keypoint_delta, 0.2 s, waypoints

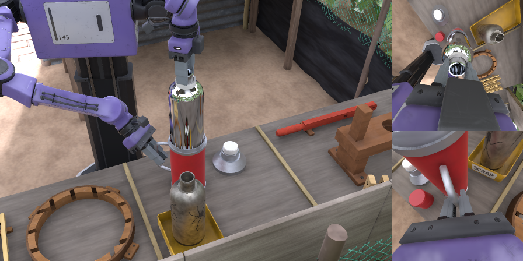R -115 1001 956, 67 67 -31, -41 0 -91, 15. L -32 671 938, 0 100 -1, -32 -1 -95, 39. Camera 1110, 0 68 73, 100 1 0

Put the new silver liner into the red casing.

R500500501494499485505499511 L499597500504500509497499493
